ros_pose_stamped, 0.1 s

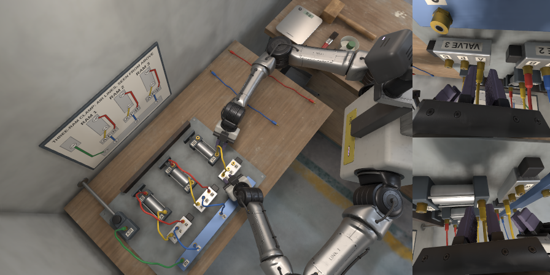R 548 90 106, 13 56 -82, -97 23 0, 19. L 481 232 89, 44 -37 -82, 65 76 0, 19. Base. Camera 542 405 1170, 7 -30 -95, -97 -23 0
right_pose: {position: {x: 0.5482, y: 0.0904, z: 0.1057}, orientation: {x: -0.593, y: 0.747, z: 0.186, w: 0.236}}
right_gripper: {position: 0.0186}
left_pose: {position: {x: 0.4808, y: 0.2316, z: 0.0888}, orientation: {x: 0.327, y: 0.895, z: -0.105, w: 0.284}}
left_gripper: {position: 0.0185}
base: {forward: 0.0000, left: 0.0000, turn_left: 0.000}

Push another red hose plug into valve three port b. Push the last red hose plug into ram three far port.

right_pose: {position: {x: 0.5430, y: 0.0686, z: 0.1347}, orientation: {x: -0.593, y: 0.747, z: 0.187, w: 0.236}}
left_pose: {position: {x: 0.4640, y: 0.2462, z: 0.1168}, orientation: {x: 0.327, y: 0.895, z: -0.106, w: 0.283}}
base: {forward: 0.0001, left: 0.0000, turn_left: 0.000}
